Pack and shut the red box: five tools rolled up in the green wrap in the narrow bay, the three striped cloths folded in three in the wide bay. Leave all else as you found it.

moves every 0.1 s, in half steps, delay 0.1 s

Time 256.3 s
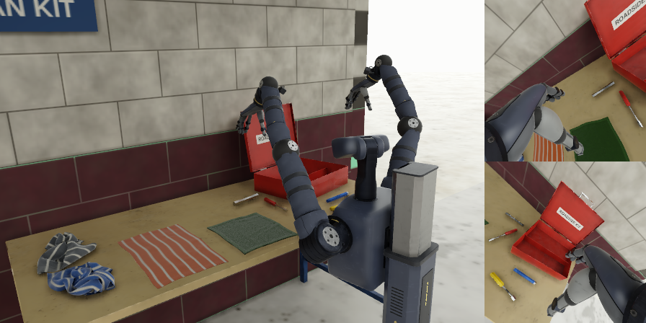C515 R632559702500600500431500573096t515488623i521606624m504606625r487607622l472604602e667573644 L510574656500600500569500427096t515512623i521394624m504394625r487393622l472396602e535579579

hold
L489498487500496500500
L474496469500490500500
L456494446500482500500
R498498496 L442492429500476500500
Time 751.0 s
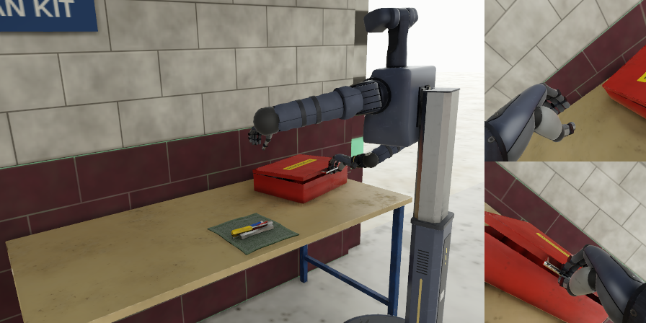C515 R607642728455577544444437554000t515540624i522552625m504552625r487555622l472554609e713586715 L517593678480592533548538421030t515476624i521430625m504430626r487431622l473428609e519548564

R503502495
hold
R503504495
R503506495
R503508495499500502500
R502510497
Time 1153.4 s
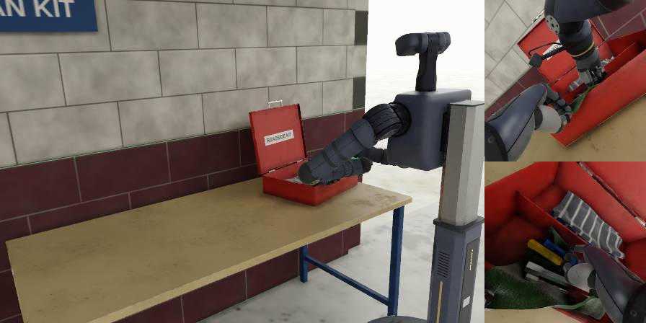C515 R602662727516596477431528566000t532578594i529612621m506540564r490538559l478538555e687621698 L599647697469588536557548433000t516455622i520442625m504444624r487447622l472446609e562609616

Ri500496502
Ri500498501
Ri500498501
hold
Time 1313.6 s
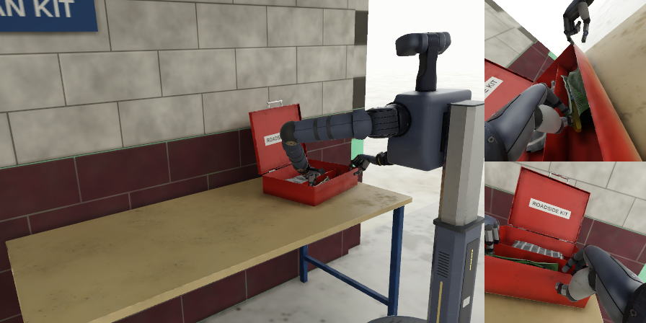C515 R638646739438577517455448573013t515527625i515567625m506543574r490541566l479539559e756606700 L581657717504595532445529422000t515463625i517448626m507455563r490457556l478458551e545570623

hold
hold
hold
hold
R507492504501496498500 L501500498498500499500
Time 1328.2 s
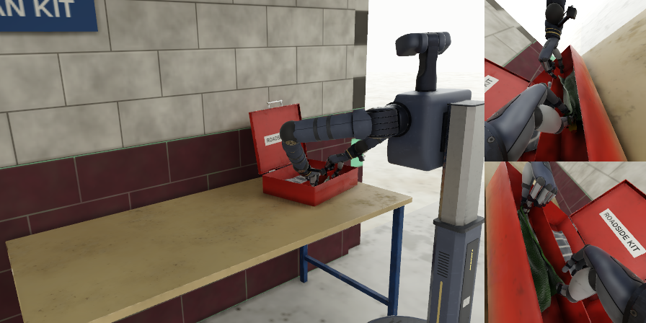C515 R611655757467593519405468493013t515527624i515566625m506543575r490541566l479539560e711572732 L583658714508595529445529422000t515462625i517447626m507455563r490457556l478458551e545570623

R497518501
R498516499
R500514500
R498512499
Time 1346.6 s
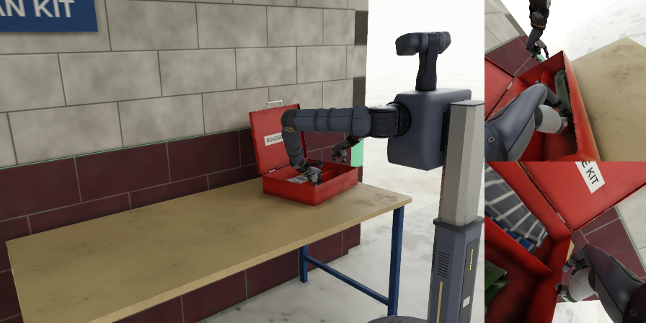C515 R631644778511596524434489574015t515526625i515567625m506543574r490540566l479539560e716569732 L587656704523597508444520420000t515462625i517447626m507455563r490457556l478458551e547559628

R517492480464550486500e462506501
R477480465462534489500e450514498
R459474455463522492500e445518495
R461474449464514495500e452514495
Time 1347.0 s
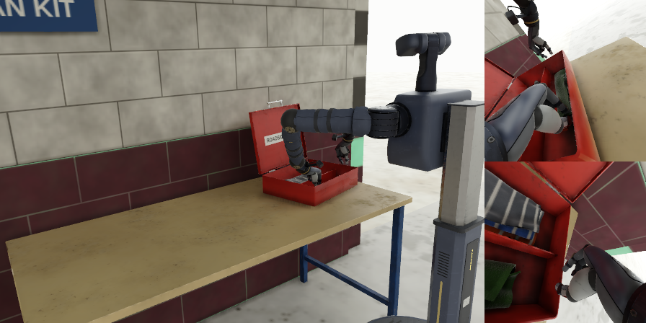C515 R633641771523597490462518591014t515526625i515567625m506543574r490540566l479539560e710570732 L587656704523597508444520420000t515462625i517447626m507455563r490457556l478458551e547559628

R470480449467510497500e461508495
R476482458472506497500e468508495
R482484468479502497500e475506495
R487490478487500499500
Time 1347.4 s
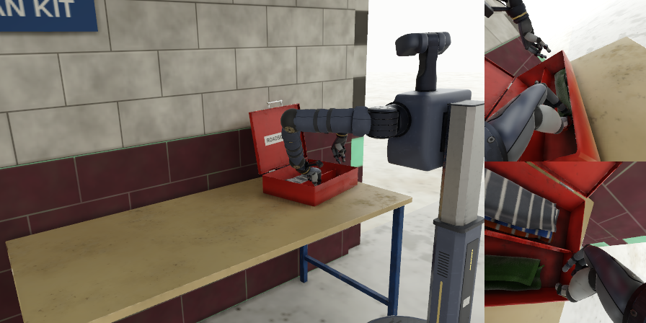C515 R627637760524591467468540586014t515526625i515567625m506543574r490540566l479539560e701573731 L587656704523597508444520420000t515462625i517447626m507455563r490457556l478458551e547559628

R494496490
hold
hold
R500498500
hold
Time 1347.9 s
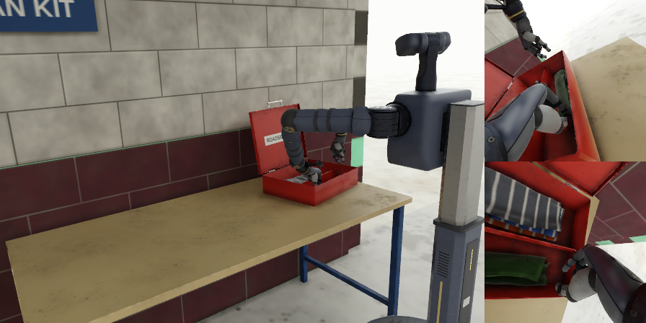C515 R626636758525590463468543584014t515526625i515567625m506543574r490540566l479539560e699573731 L587656704523597508444520420000t515462625i517447626m507455563r490457556l478458551e547559628

hold
R500508500503496502500t500499500i500501500
R498518499506490506500
R499528497509484508500
R498534496512482512500
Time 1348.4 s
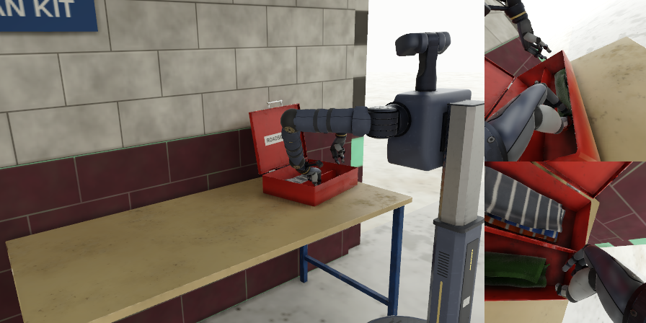C515 R625638758524591466464541584015t515525625i515568625m506543574r490540566l479539560e700574731 L587656704523597508444520420000t515462625i517447626m507455563r490457556l478458551e547559628

R498536496512480512500
R497536498512480512500
R497536498514480511500
R497536498513482510500
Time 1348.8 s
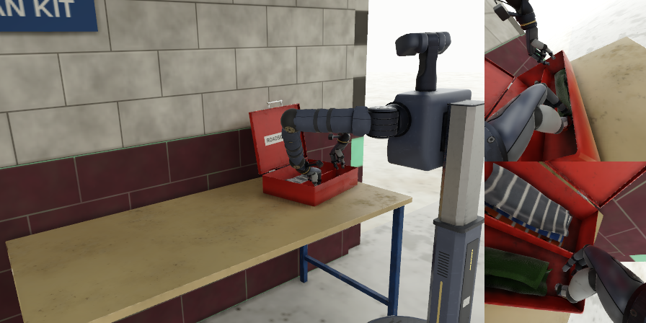C515 R625646758521595478449530581016t515525625i515568625m506543575r490540566l479539560e705579730 L587656704523597508444520420000t515462625i517447626m507455563r490457556l478458551e547559628

R498536499508488507500
R497536498
R494538499
R494536499
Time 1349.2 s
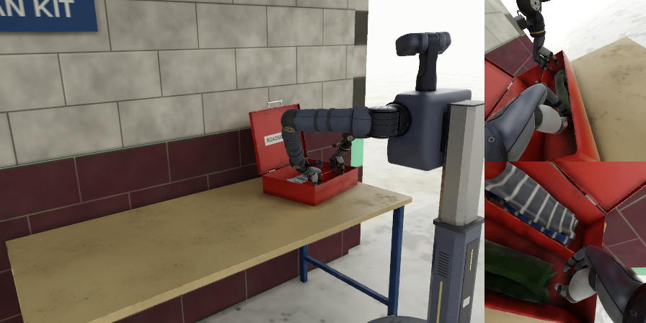C515 R624654758518597486441522577016t515525625i515568625m506543575r490540566l479539560e707583729 L587656704523597508444520420000t515462625i517447626m507455563r490457556l478458551e547559628

R497532498
R498526499
R498522499
R498514499
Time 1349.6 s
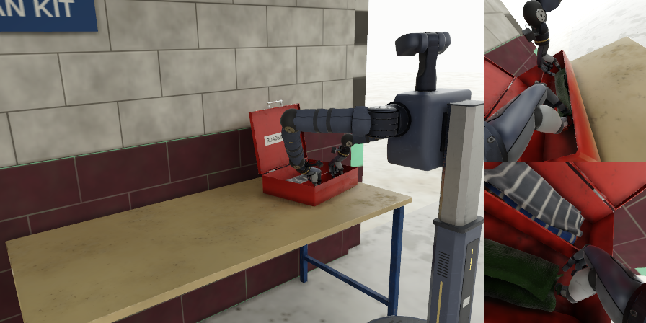C515 R623661758518597485441523577016t515525625i515568625m506543575r490540566l479539560e705586728 L587656704523597508444520420000t515462625i517447626m507455563r490457556l478458551e547559628

R498506499
hold
hold
hold
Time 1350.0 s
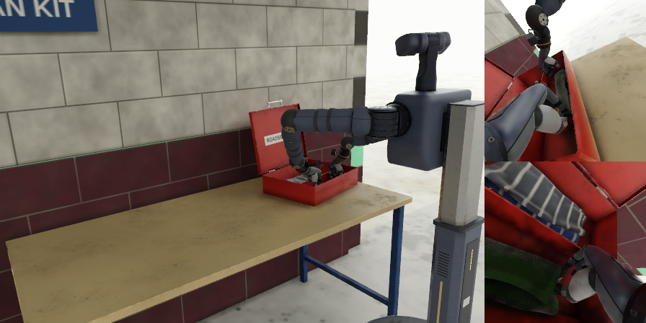C515 R623663758518597485441522577016t515525625i515568625m506543575r490540566l479539560e704587727 L587656704523597508444520420000t515462625i517447626m507455563r490457556l478458551e547559628

R499500495t500503500i500498500
R497500493t501509498i501493498m500500498r500500499l500501499
R496500491t500503500i500498500m500501500r500501500l500501500e496494502
R496498491t501507498i501493498m500500499r500500499l500500499
Rt499498501i499501501m500500501r500500501l500500501
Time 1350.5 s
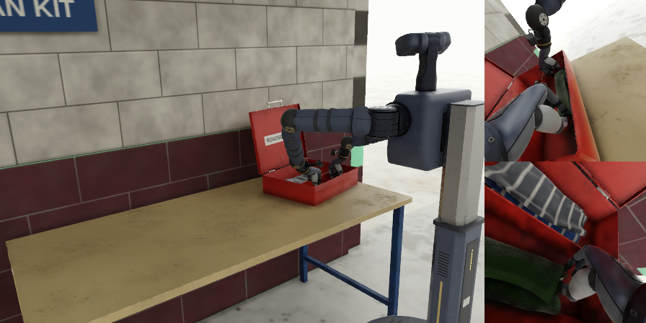C515 R622664757518597485441522578008t516531624i516564625m506543573r490540565l479539559e704587727 L587656704523597508444520420000t515462625i517447626m507455563r490457556l478458551e547559628

Rt500502500i500498500
R500500500t501508498i501493498m500500498r500501498l501500498
Rt501517495i502484495m500500497r500500497
Rt501515495i502486495m500500497r500500497
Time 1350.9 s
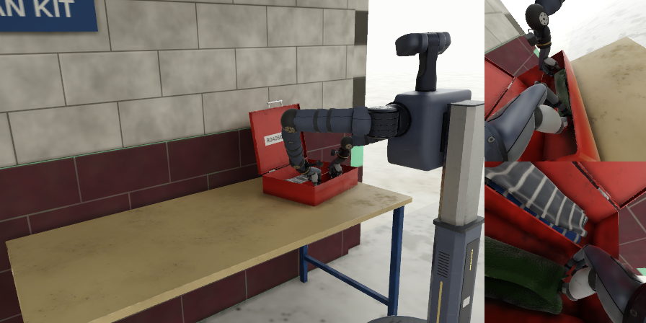C515 R622663756518597485441522578003t516534623i516561624m506543573r490540565l479539559e703587728 L587656704523597508444520420000t515462625i517447626m507455563r490457556l478458551e547559628

Rm500500497r500500497l501500497
Rt501511496m500500497r500500497
Ri502490497m500500497r500500497l500500498
Rm500500497r500500497l500500498
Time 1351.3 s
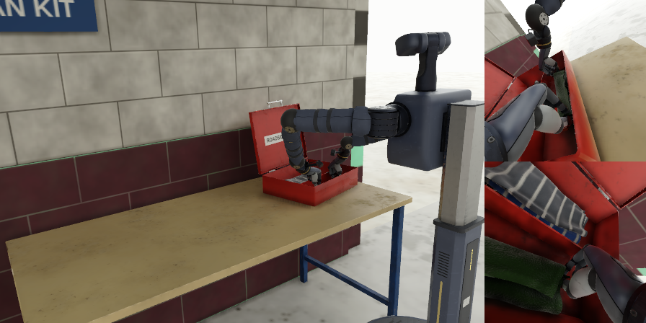C515 R622663756518597485441522577000t516539622i517556623m507544569r490540561l479539555e703587728 L587656704523597508444520420000t515462625i517447626m507455563r490457556l478458551e547559628

Rt501512496i502489496m500500497l500500498
Ri501489496m500500497r500501497l500501498
Rm500500497
Rt501513495i502488495m500501498l500501499
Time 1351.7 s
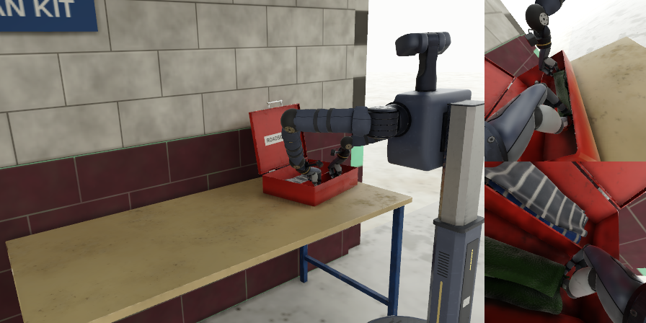C515 R622663756518597485441522577000t517539623i517555623m507544565r490540558l479540553e703587728 L587656704523597508444520420000t515462625i517447626m507455563r490457556l478458551e547559628

Rt501514495m500501498r499501499l500501499
R504498500498502499500
R511496502495504497500r500501499l500501499
R515494502493506496500r500502499
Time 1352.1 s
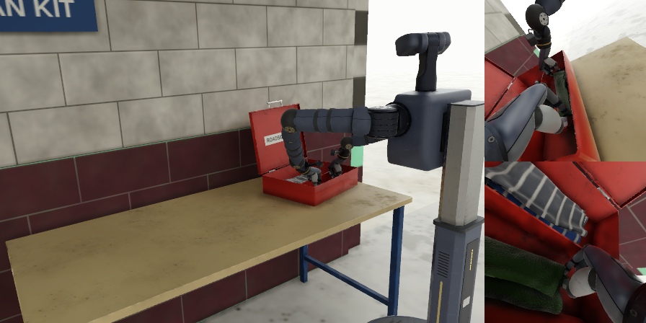C515 R622663756518597485441523578000t517539623i517555624m507545563r490542556l478541551e703587728 L587656704523597508444520420000t515462625i517447626m507455563r490457556l478458551e547559628

R518494501492506493500
R517492499491508492500
R515490495490510489500
R514490492490512489500
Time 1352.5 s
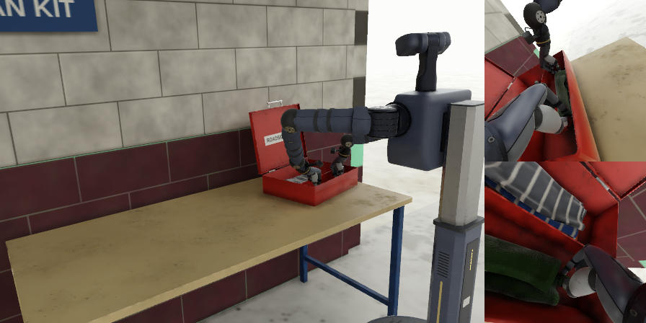C515 R626662756521595478447530579000t517539623i517555624m507545563r490543556l478542551e704586728 L587656704523597508444520420000t515462625i517447626m507455563r490457556l478458551e547559628

R512490491490512489500
R512490491490512489500
R512488491490512489500
R510486492493510491500
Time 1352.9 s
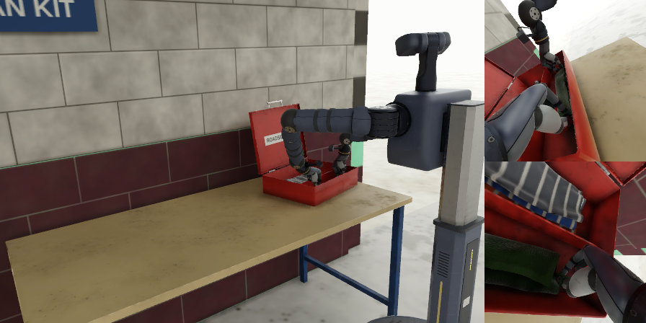C515 R629660754526591469457540581000t516539623i517555624m507545563r490543556l478542551e702585728 L587656704523597508444520420000t515462625i517447626m507455563r490457556l478458551e547559628

R508484495496508495500
R506482494495508497500
R508480495497508498500
R505478496497508498500
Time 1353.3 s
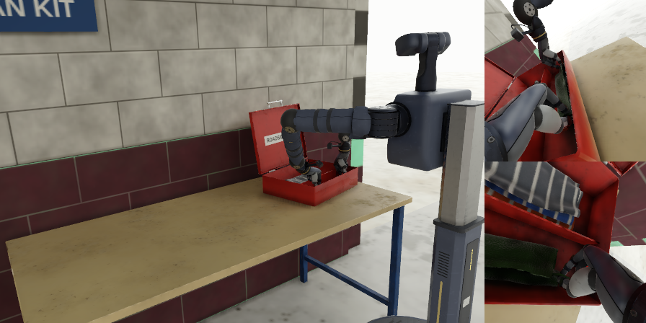C515 R630656753528589462464546581000t516539623i517555623m507545563r490543556l478542551e702583729 L587656704523597508444520420000t515462625i517447626m507455563r490457556l478458551e547559628

R505478496496508500500
R503480495496506500500
R505480496
R502478497
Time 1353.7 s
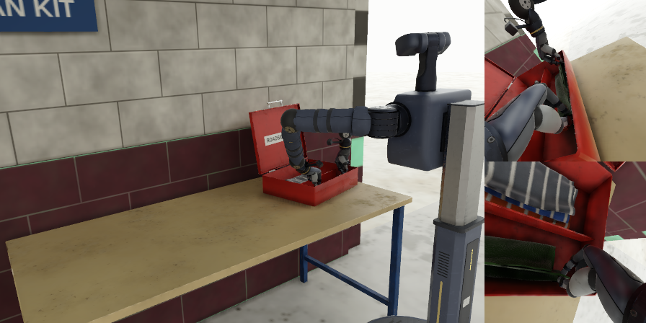C515 R631652751526587459469548582000t516539623i517555623m507545563r490543556l478542551e703582729 L587656704523597508444520420000t515462625i517447626m507455563r490457556l478458551e547559628

R501478498
R502480497
R502480497
R503478495e504486505
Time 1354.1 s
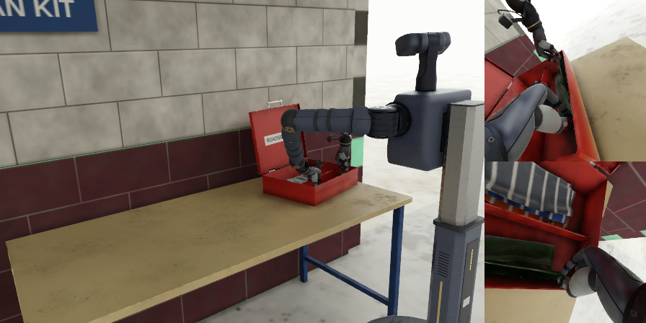C515 R632648751526587458469548582000t516539623i517555623m507545563r490543556l478542551e704580730 L587656704523597508444520420000t515462625i517447626m507455563r490457556l478458551e547559628

R504480493e507486504
R505484491e507488504
R506486494e508492502
R505488496
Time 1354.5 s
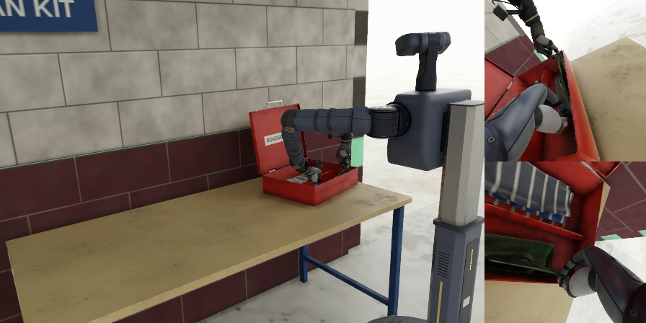C515 R632644750526587458469548582000t516539623i517555623m507545563r490543556l478542551e706577731 L587656704523597508444520420000t515462625i517447626m507455563r490457556l478458551e547559628

R502492497
hold
R501498498
hold
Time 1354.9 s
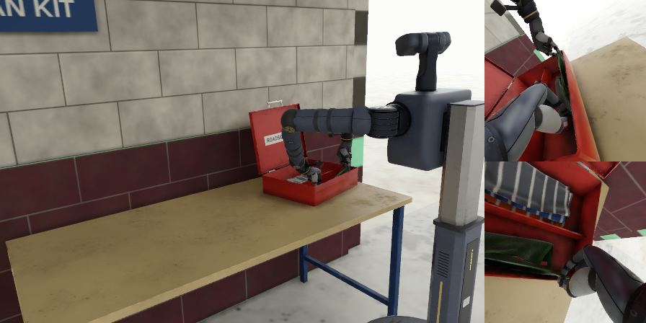C515 R633642749526587458469548582000t516539623i517555623m507545563r490543556l478542551e707577731 L587656704523597508444520420000t515462625i517447626m507455563r490457556l478458551e547559628

hold
hold
hold
hold
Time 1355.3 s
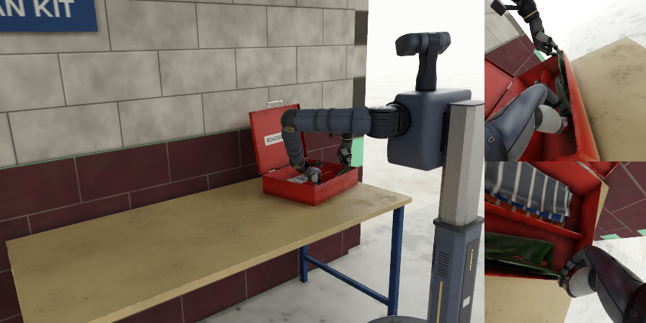C515 R633642749526587458469548582000t516539623i517555623m507545563r490543556l478542551e707576731 L587656704523597508444520420000t515462625i517447626m507455563r490457556l478458551e547559628

hold
hold
hold
R497500505503502499500 L500500500
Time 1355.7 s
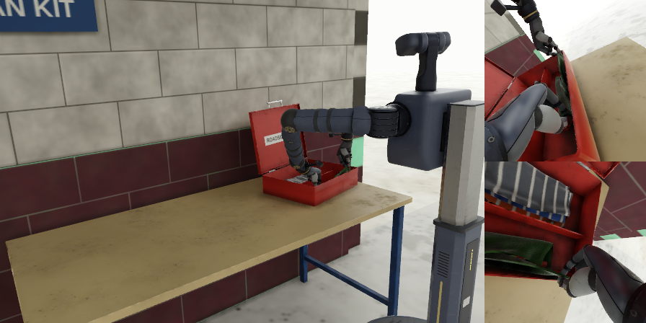C515 R633642749526587458469548582000t516539623i517555623m507545563r490543556l478542551e707577731 L587656704523597508444520420000t515462625i517447626m507455563r490457556l478458551e547559628

R497500510 L500502500
R496500511502500501500 L500504500
R497502512503500502500 L500504500
R497502512 L500504500
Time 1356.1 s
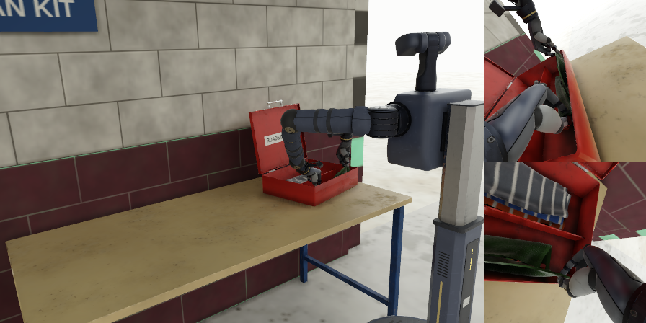C515 R632642751526588460470547583000t516539623i517555623m507545563r490543556l478542551e706577731 L587656704523597508444520420000t515462625i517447626m507455563r490457556l478458551e547559628

R497502512502500501500 L500504500
R496502511502500501500
R496502511503500502500 L499502502
R496500511 L499504502
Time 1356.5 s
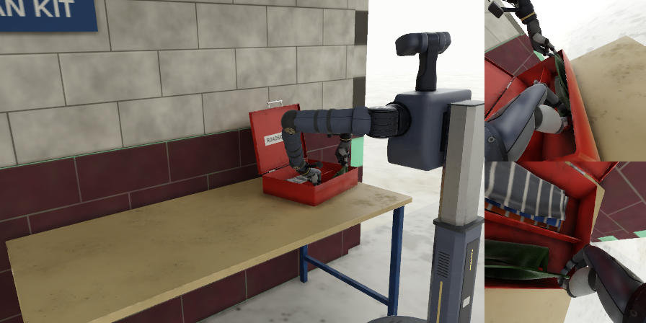C515 R631643754525589461469545584000t516539623i517555623m507545563r490543556l478542551e705577731 L587657705523597508444520420000t515462625i517447626m507455563r490457556l478458551e547560628

R497500512503500499500 L500504500
R498500508
hold
hold
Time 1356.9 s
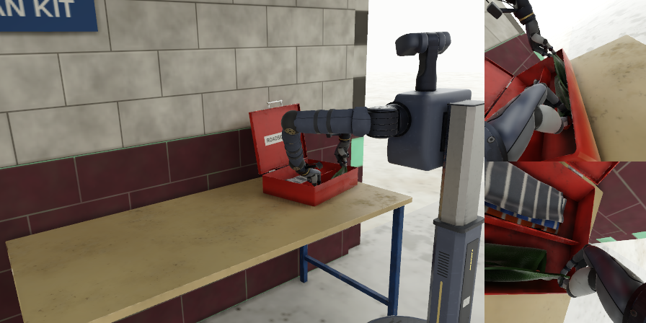C515 R631643756525589462469544584000t516539623i517555623m507545563r490543556l478542551e704577731 L586658705523597508444520420000t515462625i517448626m507455563r490457556l478458551e547561629

hold
hold
Lt502482493i503517493m500500501r500501501
Lt501493497i501506497m500501505r500502503l501501503
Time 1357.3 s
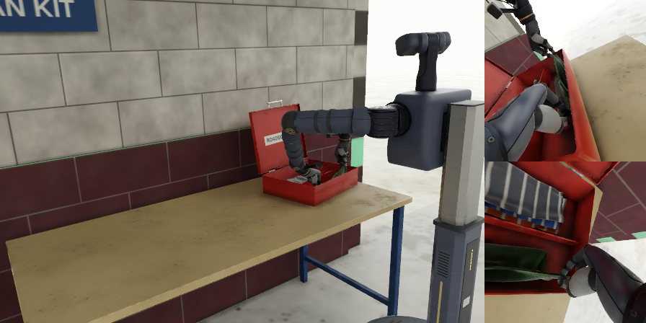C515 R631643756525589462469544584000t516539623i517555623m507545563r490543556l478542551e704577731 L586658705523597508444520420000t515462625i517447626m507455563r490457556l478458551e547561629

Lt500505499i499492499m500501509r500502508l501502507
Lt500509499i498486500m499499507r500501505l500502505
Lt500511500i499487499m500500502
Lt500506501i499493500m500500502r500500502l500500502
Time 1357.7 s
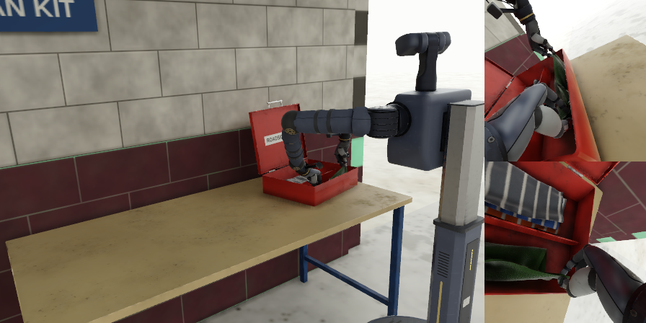C515 R631643756525589462469544584000t516539623i517555623m507545563r490543556l478542551e704577731 L586658705523597508444520420007t515468624i515437625m506455571r490459562l478460557e547561629

Li500499500m500500502
Lr500500502
L497496498t500499500m500500502r500500502l501500501
L492488493
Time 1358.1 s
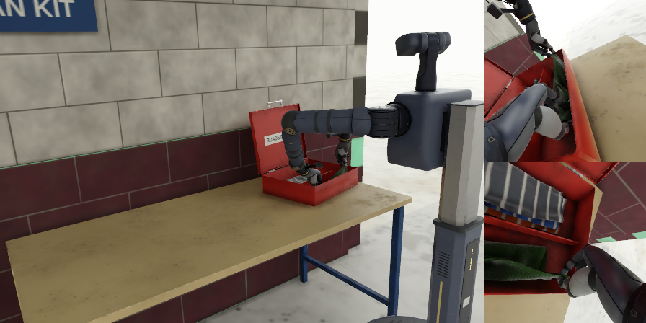C515 R631643756525589462469544584000t516539623i517555623m507545563r490543556l478542551e704577731 L586657705523597508444520420013t515472625i515434625m506456573r490459564l478460559e547561629

L492480493496502500500m500501501r500501501
L494472499490508501500e508466514
L499466509486512503500t500496499i500502499e517462526
L506468513484514504500t501492498i501506499m500500498r500500498l500500499e527464541
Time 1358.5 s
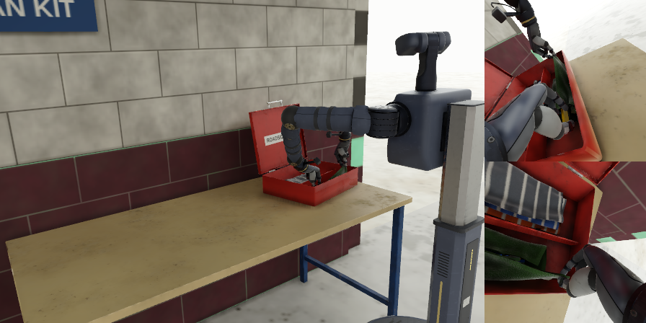C515 R631643756525589463469544584000t516539623i517555623m507545563r490543556l478542551e704577731 L585652704523597502441516421011t515472625i515434625m506457574r490460566l479461559e548556629

L517478519480514507500t500498499i500501500m499500500r499500500l500501500e536470549
L525488524478514510500t500496499i500503499m500500499r500500499l500500499e547476558
L531498526478514513500t499504501i499498501m500500501r500500501l500500501e554486562
L532500528479514516500e557494562
